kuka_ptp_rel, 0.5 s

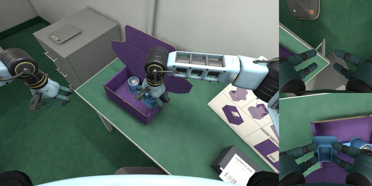R joints 77 28 -92 104 -103 85 -149, 419 -52 131, 0 0 -100, 70 72 0, 28, tips 19 -23 111, 19 22 111, -19 22 111, -19 -23 112. L joints 85 80 -99 119 -98 79 133, 397 331 148, 0 0 -100, -5 100 0, 37, tips 19 27 111, 19 -26 111, -19 -27 111, -19 27 111. Torso joints 755. Base. Head 0 57. Camera 126 0 641, 54 0 -84, 0 -100 0

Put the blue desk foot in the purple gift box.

R: PTP_REL {A1 -0.03, A2 1.24, A3 0.04, A4 1.37, A5 -0.14, A6 -0.23, A7 0.12}
R: GRIP(13.8)
L: PTP_REL {A1 0.23, A2 -0.05, A3 0.12, A4 1.16, A5 -0.33, A6 0.50, A7 1.24}
L: GRIP(37.8)
SET_base({forward 29.1, left 41.7, turn_left 6.27})
